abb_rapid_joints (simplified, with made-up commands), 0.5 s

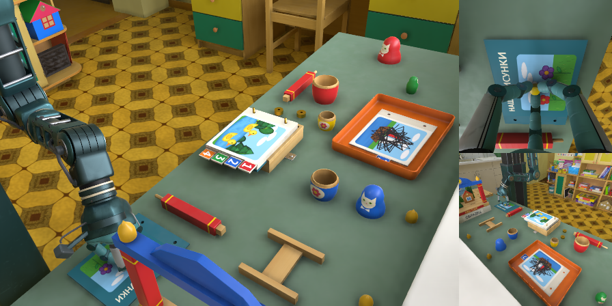R joints 98 -17 119 -15 -65 -156, 19 -258 19, 0 0 -100, 49 87 0, 11, tips 0 -14 151, 11 7 150, -13 7 151. Torso joints 673. Base. Camera -224 -765 670, 59 51 -63, 61 -79 -7
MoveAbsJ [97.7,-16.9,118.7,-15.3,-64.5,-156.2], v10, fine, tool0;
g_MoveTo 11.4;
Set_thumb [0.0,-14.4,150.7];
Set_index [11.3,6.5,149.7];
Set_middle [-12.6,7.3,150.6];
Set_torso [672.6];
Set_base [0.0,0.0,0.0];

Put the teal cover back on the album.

MoveAbsJ [97.7,-15.8,126.5,-14.4,-73.1,-158.7], v80, fine, tool0;
g_MoveTo 0.0;
Set_thumb [0.0,2.2,141.7];
Set_index [-5.8,-3.6,138.1];
Set_middle [6.9,-4.7,137.0];
Set_base [0.1,0.0,0.0];
